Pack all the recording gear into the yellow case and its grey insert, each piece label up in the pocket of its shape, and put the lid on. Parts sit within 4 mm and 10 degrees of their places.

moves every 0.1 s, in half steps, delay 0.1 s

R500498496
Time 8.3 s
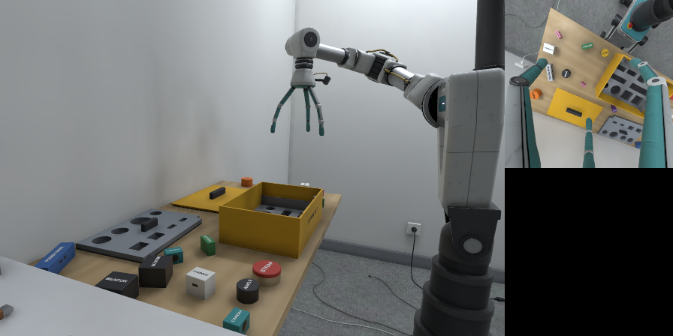C511 R540517513500600500456500410175t500404700i583548700m417548700e620458550

R498498496t500506500i495497500m505497500
R495498491t500512500i490494500m510494500
R484498484t500512500i490494500m510494500
R471498475502502498500t500511500i491495500m509495500
R455502467t500511500i490495500m510495500
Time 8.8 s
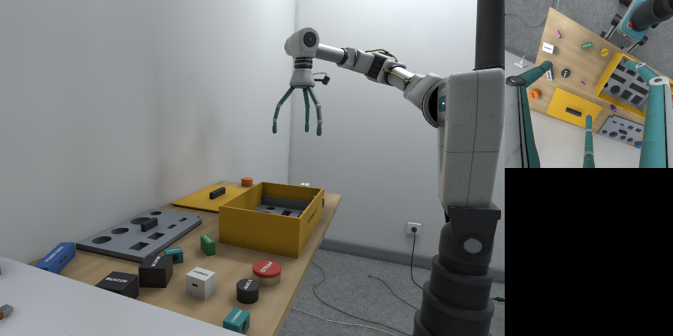C511 R539517513500600500456500410156t500415700i573542700m427542700e619457550

R442506457504504498500t500511500i491495500m509495500
R429514448504506498500t500511500i491495500m509495500
R418526441506508497500t500511500i491494500m509494500
R412544436506508497500t500511500i491494500m509494500
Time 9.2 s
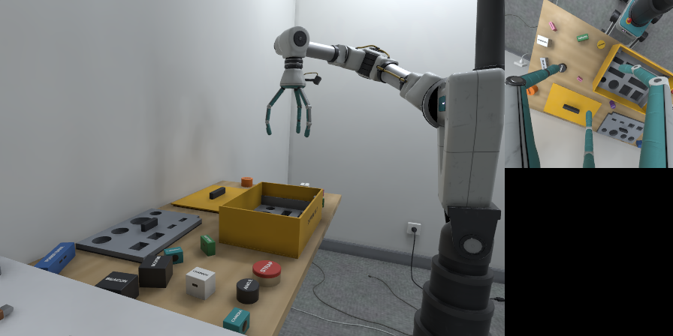C511 R530519506502600502454502411130t500430700i562536700m438536700e607454546

R410560436508508497500t500511500i490494500m510494500e391500448
R410574436508510497500t500511500i490495500m510495500e390508442
R410582436510510497500t500511500i490495500m510495500
R410588436508510497500t500512500i490494500m510494500
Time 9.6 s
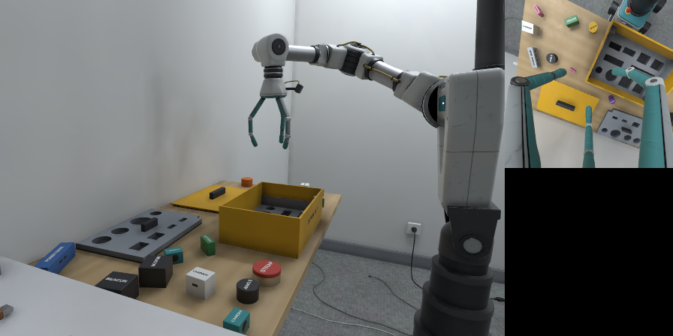C511 R514528496505600506450508414100t500445700i550528700m450528700e587453536

R410590436508510497500t500512500i490494500m510494500
R410588436508508499500t500512500i490494500m510494500
R412584436508506499500t500512500i489494500m511494500
R418578441506506499500t500512500i489494500m511494500
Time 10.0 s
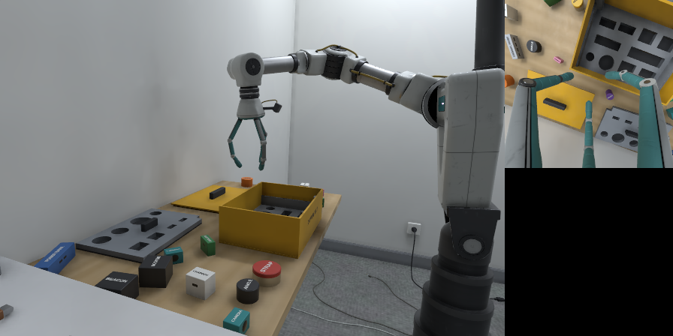C511 R498544486509599511445514418070t500460700i537521700m463521700e568459523

R426570446t500506500i489494500m511494500
R435564453504504502500t500506500i495497500m505497500
R444558460t500504500i495497500m505497500
R457550469t500506499i495497499m505497499
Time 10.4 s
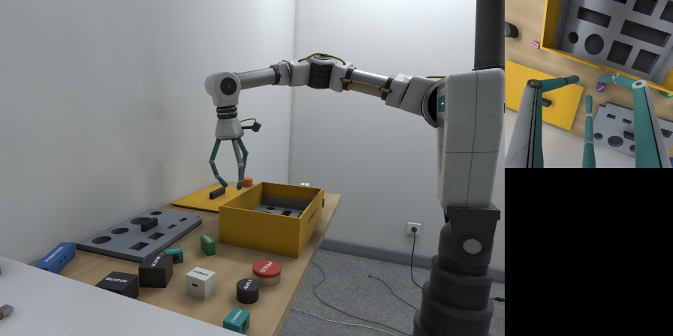C511 R485558476511599513443517420044t500471700i524514700m476514700e554468509

R472540479t500509498i489493497m511493497
R485530486t500499500i500499500m500499500
R493524491500500500500t500497501i503502501m497502501
R497516494
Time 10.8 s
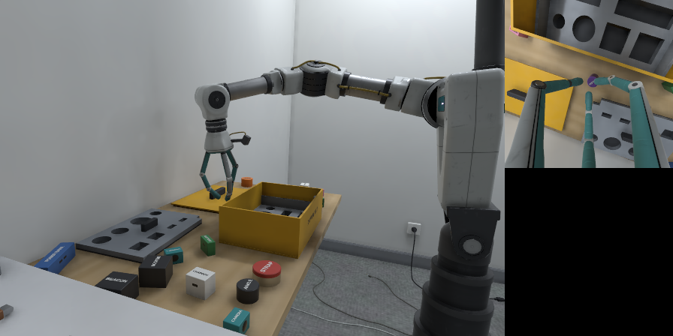C511 R478566472510598514442517420026t500480699i517509698m483509698e548475503

R498512496t500499500
hold
R502504498
hold
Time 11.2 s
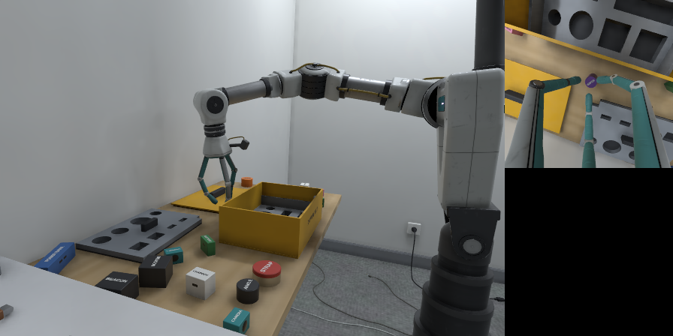C511 R478569472511598514442518420037t500475699i521513700m479513700e548476502

hold
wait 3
R502496496
R503496494
hold
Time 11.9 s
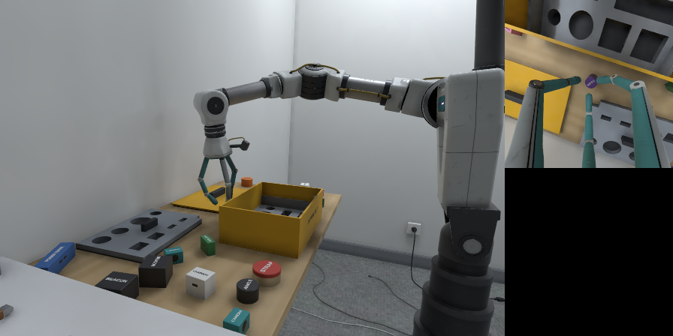C511 R478569472510598514442517420037t500475699i521513700m479513700e548477502

hold
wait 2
R500508496
R500520496
R500532496
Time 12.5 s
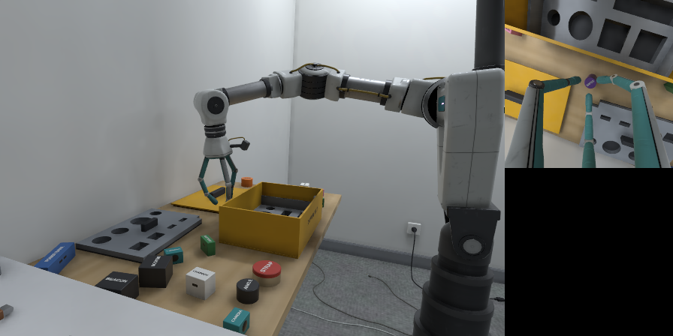C511 R478569471510598514442517420037t500475699i521513700m479513700e548477502

R500536498
R500530498
R502520498t500503500i498498500m502498500
Rt500505500i496497500m504497500
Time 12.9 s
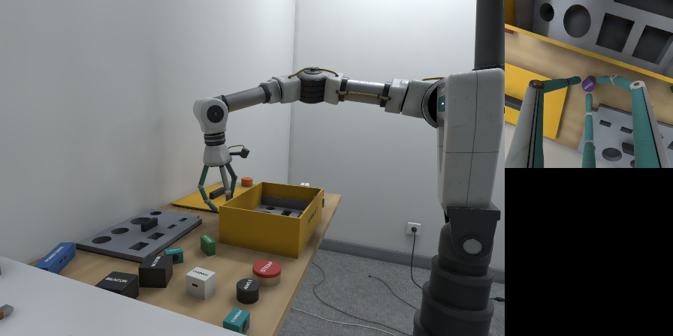C511 R478575471511598514442518420037t500475699i521513700m479513700e547480502

Rt500505500i496497500m504497500
R500498498500500502500t500505500i495498500m505498500
Rt500505500i495498500m505498500
Rt500499500i495498500m501500500
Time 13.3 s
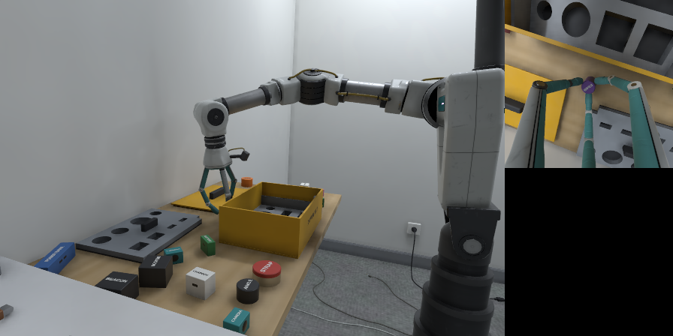C511 R478576471510598514442517420027t500480700i517510700m483510700e547481502

Rt500503499i495497498m505497498
Rt500508497i491494496m510494496
Rt500511496i489494495m513492495
Rt500508498i491495497m510494497
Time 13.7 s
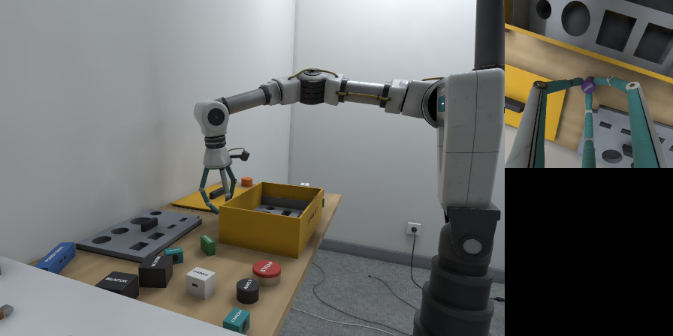C511 R478576471510599514442517420024t500481699i515509699m484509700e547481502

R502496498
R502490498m510493496
R502478498
R504448498500496500500
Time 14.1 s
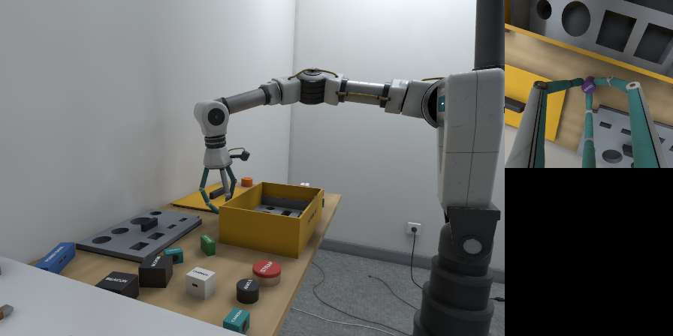C511 R478576471510599514442517420023t500482699i515509699m484510699e547480502

R510416499500488500500i490494496m511493496
R523386507502472500500t500508497
R541374515502454500500i489494496m511492496
R563386527502438498500t500509497
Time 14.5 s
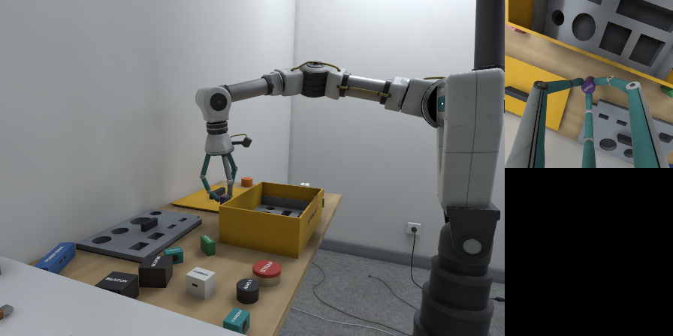C511 R479564472508599514448517416023t500482699i515508699m484509699e549473504

R583412535500426498500m512492496e572432574
R596448543500418498500i489494496
R602474545500416498500t500510497i487493495m514491495
R602490543500416498500
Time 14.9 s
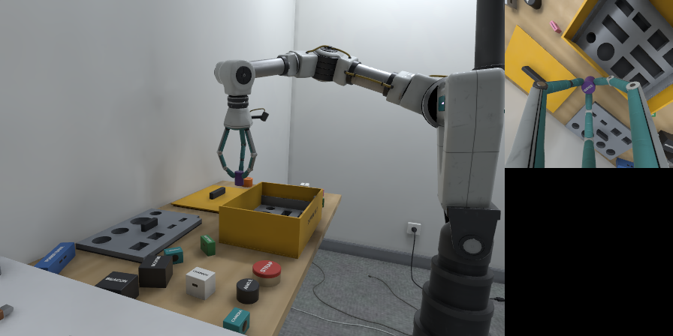C511 R491548478501598517486517402023t500482699i515509699m484509699e562460517

R596496541500418498500
R583498535500422498500
R569498530500428498500
R550500520500446498500
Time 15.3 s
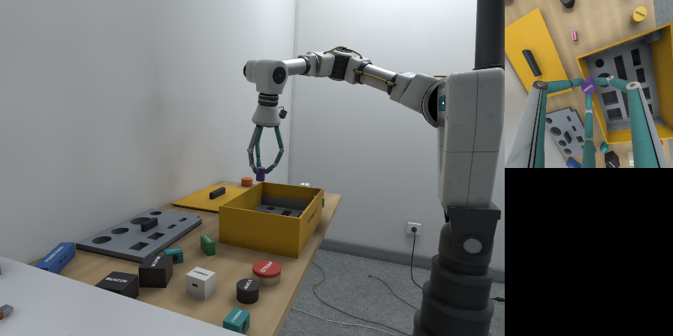C511 R508547486492598516535518408023t500482699i515509699m484509699e578459532

R533504512502464498500
R520508504502482498500
R508510501
R504510498500498498500
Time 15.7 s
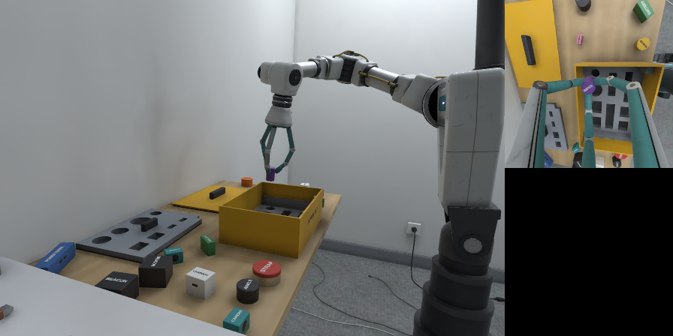C511 R514547489489598514558518421023t500482699i515509699m484509699e586460539

R502510498
hold
R500502498
hold
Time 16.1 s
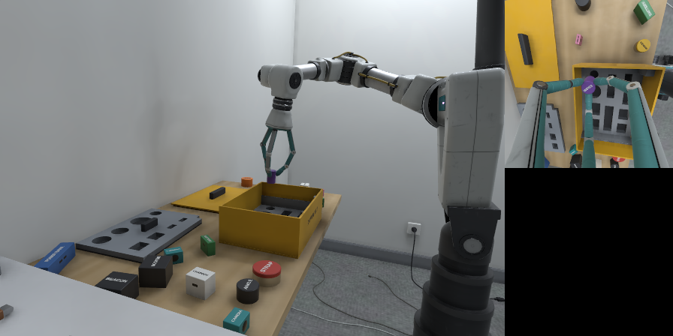C511 R515550489490598514559517421023t500482699i515509699m484509699e586462539

hold
R500508498
R502520496498500500500
R502546496e495522506
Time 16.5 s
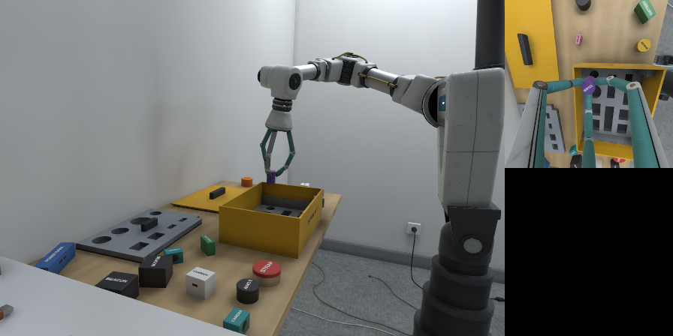C511 R515551489490598514559517421023t500482699i515509699m484509699e585462539

R502568496e489532505
R500582498e485538504
R500582498e483540504
R500574498e486538502
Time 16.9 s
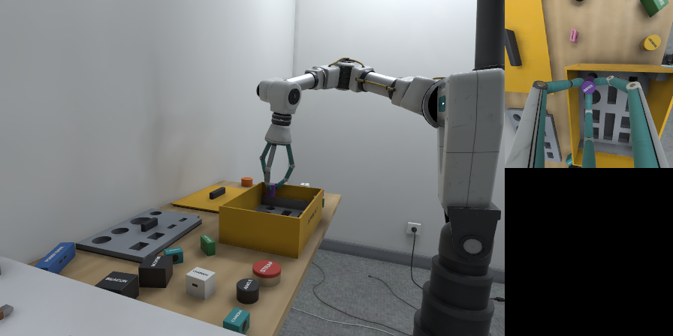C511 R515563489490599513559516421023t500482699i515509699m484509699e584466539

R500560496500500500500e488528501
R502546496
R500532496
R500520498
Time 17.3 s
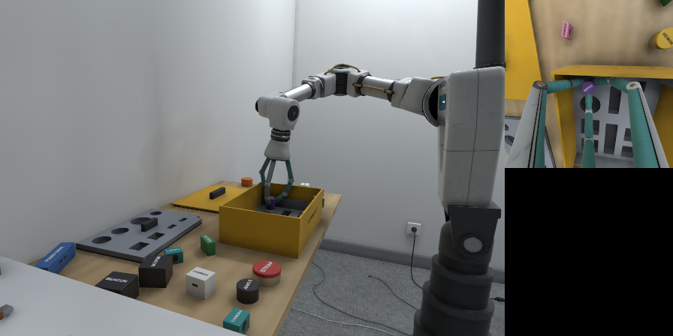C511 R515573489490599513559516421023t500482699i515509699m484509699e581471539

hold
hold
hold
Rt500505499i494496498m507495498
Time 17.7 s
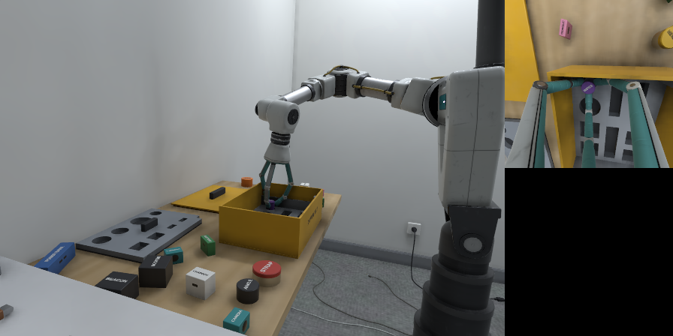C511 R515575489490599513559516421023t500482699i515508699m484509699e580473539

Rt500501500i500500501m501500500
Rt500499500i501501500m499501500
Rt500499500i501501500m498501500
Rt500498500i501501500m498501500
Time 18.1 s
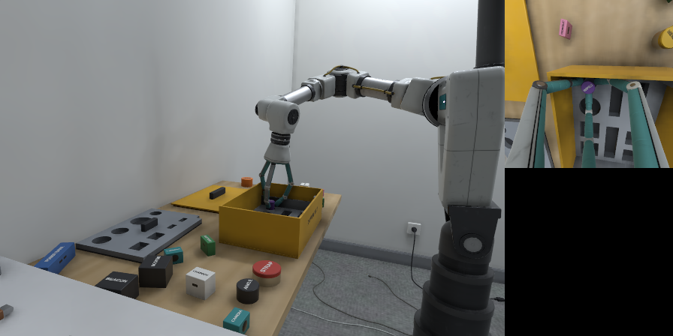C511 R515575489490599513559516421026t500480699i516509699m483510699e580473539

Ri501501500
hold
Ri502501500
R500494498i502501500
R500484498t500499500
R502460498
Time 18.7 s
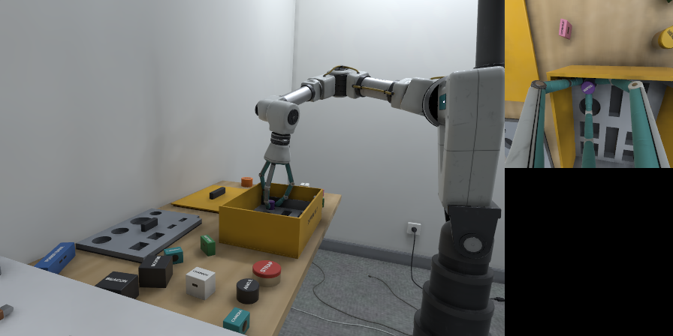C511 R515575489490599513559516421030t500479699i519511699m481511700e580473539

R502428496
R502406496
R500398498
R499418512500498498500m499501500
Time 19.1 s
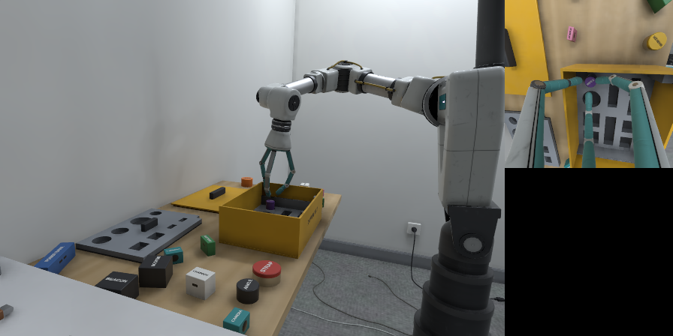C511 R515563489490599513559516421031t500478699i519511699m481511700e583468540

R492446533500496498500
R487474567500492498500t500494500i505503500m495503500
R479490602500488496500t500489500i510506500m490506500e543514529
R474496628502480496500t500487500i512507500m489507500e543520529
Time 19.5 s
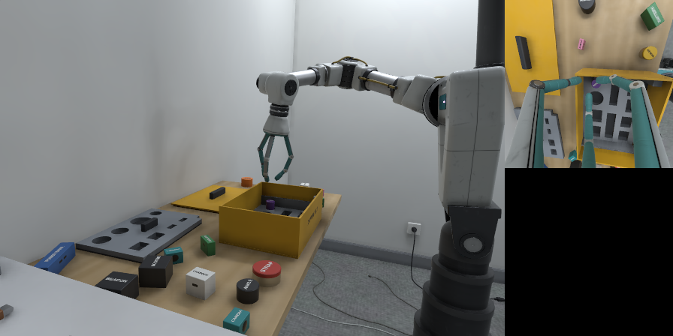C511 R513554497491599513562516423038t500474699i522513699m478513700e587465541

R468498641503474494500e543522529
R468500647503468492500e534524524
R468504647503462492500
R468512647503458492500m499500500
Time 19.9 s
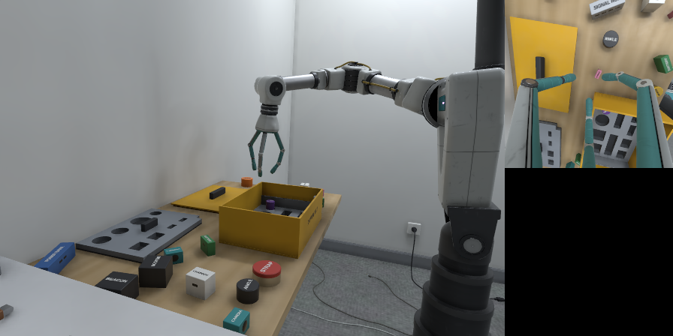C511 R508554522493599512574513434061t500463699i532518699m468519700e594468546

R467522649505458492500
R467530649505458492500
R467532649505460492500
R468532647503466494500
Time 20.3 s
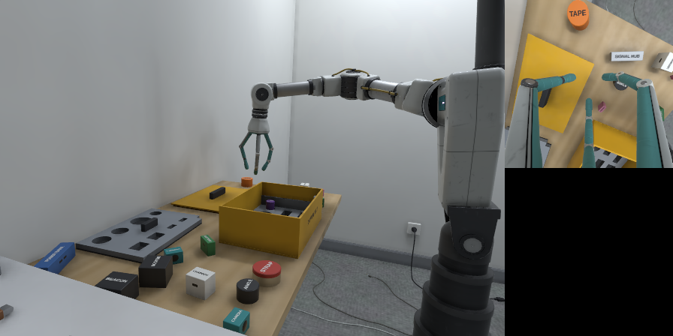C511 R502559549495599511589509455061t500463699i532519699m468519700e595474548

R470532644502472496500
R473530634504480496500
R475526616504486498500
R480520588504492500500
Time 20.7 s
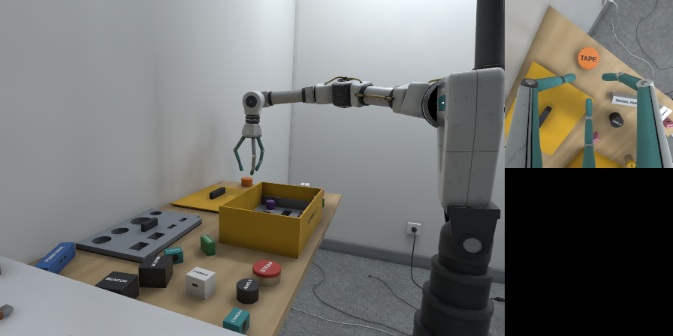C511 R497565574497599511595506470061t500463699i532519699m468519700e587482546

R486516557
R493510529
R497508512
hold
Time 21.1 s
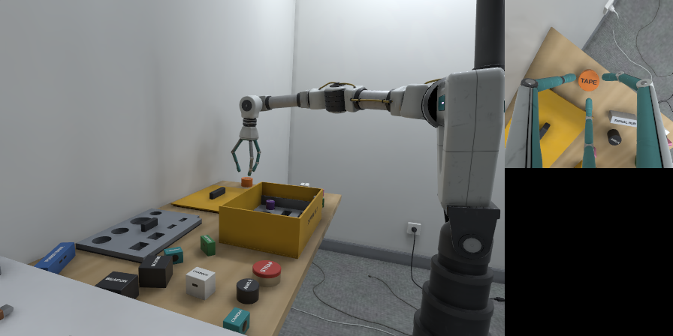C511 R495568584497599511596506472061t500463699i532519699m468519700e580487542

hold
hold
hold
hold
hold
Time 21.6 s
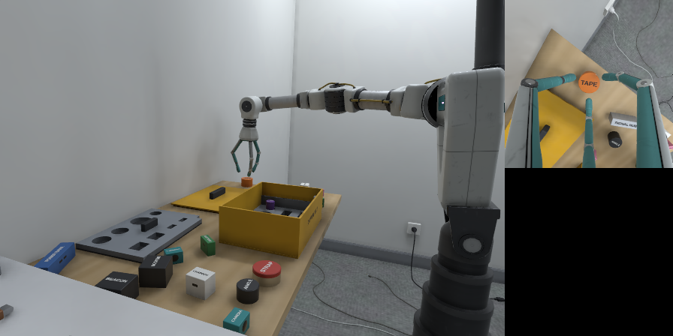C511 R494569585497599512596507472061t500463699i532519699m468519700e580488542

hold
R503496494
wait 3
R504504496500498500500
R505514494
R505528494
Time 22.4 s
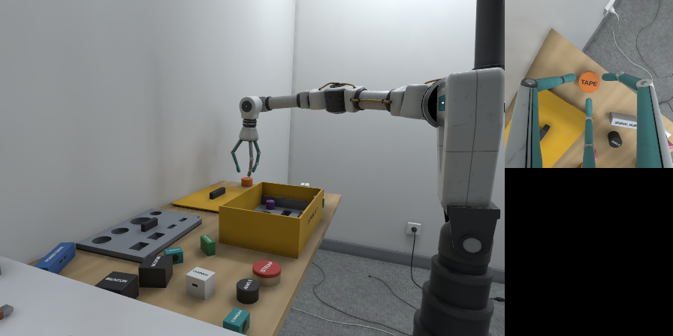C511 R494569585496599512596507473061t500463699i532519699m468519700e580488542

R505536492500500498500
R503536492
R503530494
R502520496
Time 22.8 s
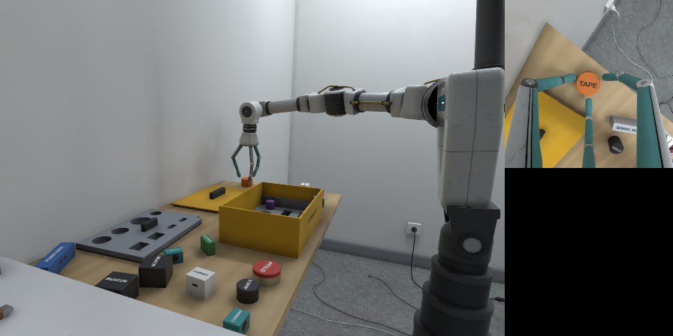C511 R495575584497599512596506473061t500463699i532519699m468519700e580491542

R502510496t500502500i498499500m503498500
Rt500505500i496498500m504497500
Rm504497500
Rt500505500i496498500m505497500
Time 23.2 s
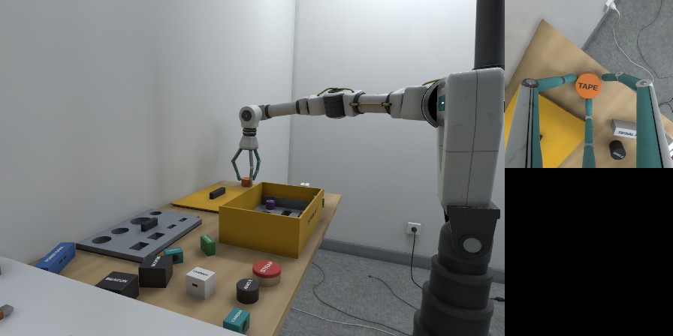C511 R495578584497599512596506473057t500466699i530518699m470517700e580492542

Rt500505500i496497500m505498500
Ri496497500m505498500
Rt500502499i497498499m504498499
Rt500506498i491495497m509495497
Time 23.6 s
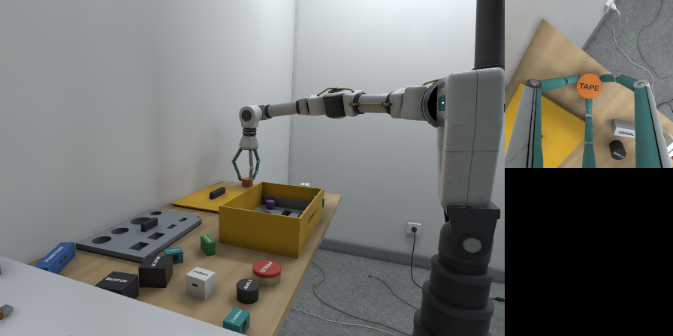C511 R495578584497599512596506473049t500470700i528516700m474515700e580492542

Rt500510497i486492496m514492496
Rt500511498i486492496m514491496
R502494496
R502488496
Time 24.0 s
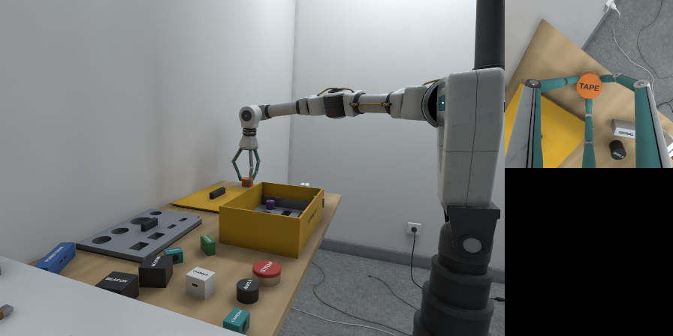C511 R495578584497599512596506473047t500471699i527516699m475514699e580492542

R503476494
R504446484500498500500
R506414466500496500500
R511384433500490500500e534432516
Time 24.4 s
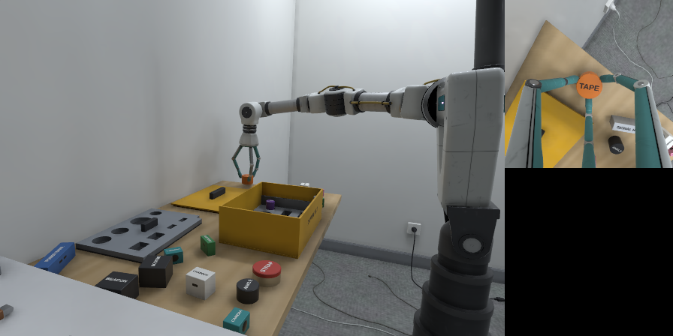C511 R495573583497599512596506474047t500471699i526516699m475514699e580490542

R517372399500484500500e544420517
R520386371500476500500
R522410356500468500500
R523446350498460498500
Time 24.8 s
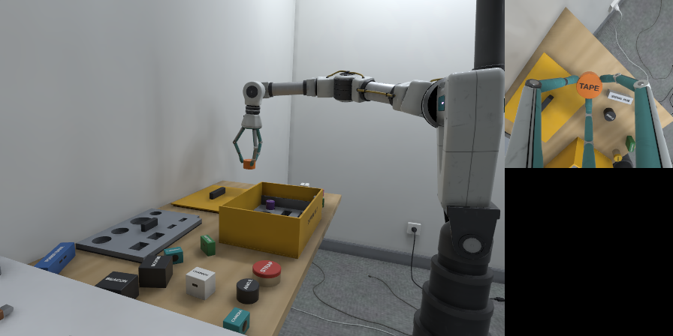C511 R497553566495599512598507484046t500471699i526516699m475514699e589477545

R523472348498456498500
R523490348498454498500
R523496348498452498500e504490498
R523496348498452500500e498488496
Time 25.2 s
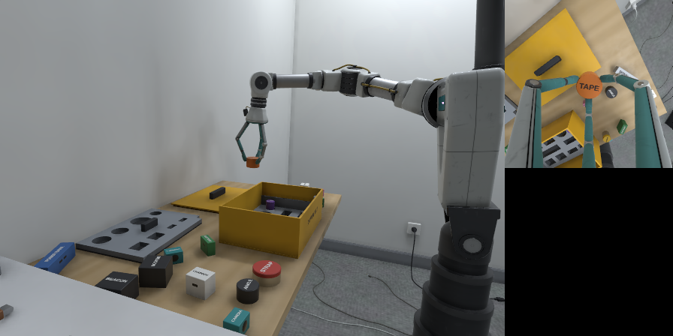C511 R501548539493599511599506510046t500471699i526516699m475514699e594471547

R523498348498452500500
R523498348498452500500
R523498348498454498500
R523496348498458498500
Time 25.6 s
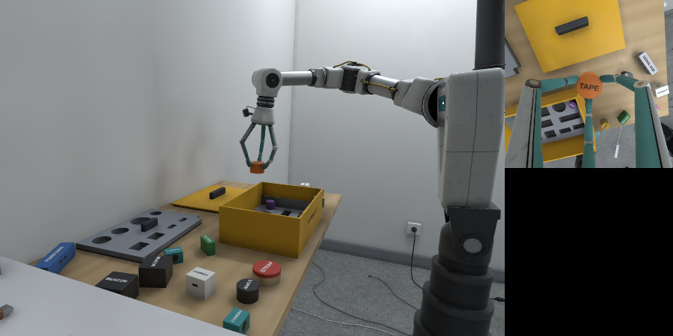C511 R504548513490599508592506539046t500471699i526516699m475514699e593469545

R522496352498464498500e459488473
R521496360498472500500i487491497m514492496e455488469
R520498371498480500500e454486465
R515500397498488500500
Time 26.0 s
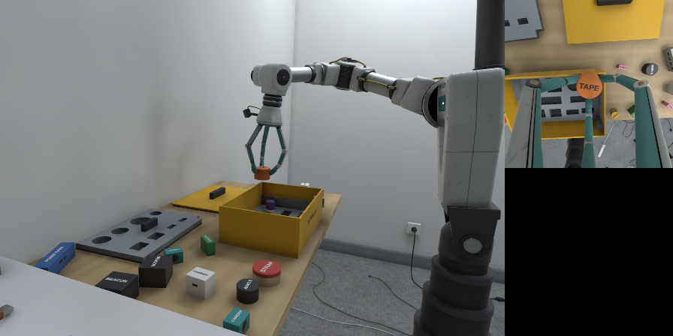C511 R508548487489599505582506557046t500471699i527516699m475514699e585466540

R512502425500494500500
R507506456
R504510478498498500500
R503512490
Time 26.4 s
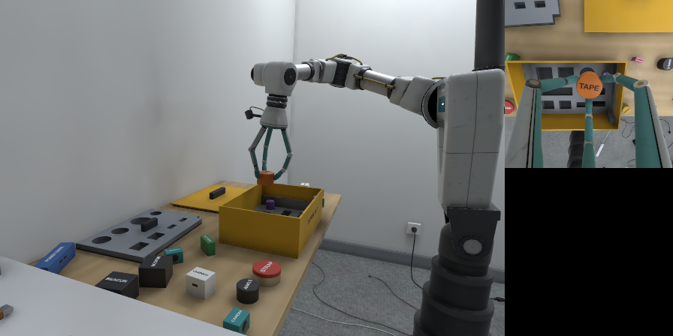C511 R510549475489599505580506560046t500471699i527516699m475514699e579464535

R500510496
hold
R500502498
hold
